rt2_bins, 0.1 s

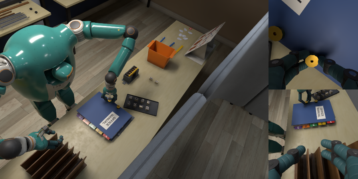R 399 -257 270, 0 68 -73, 100 -5 -4, 29, tips 0 -24 145, 12 23 146, -12 23 146. L 364 185 54, 1 0 -100, -80 -60 0, 14, tips 0 16 145, 12 -15 146, -12 -16 146. Base. Camera 811 -409 1152, -26 56 -78, 80 58 15

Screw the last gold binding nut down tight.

0 128 128 128 128 128 128 196 128 128 128 128 128 128 128 128 128 128 129 128 129 128 82 255 128 128 128 128 128 128 128 128 128 128 128 128
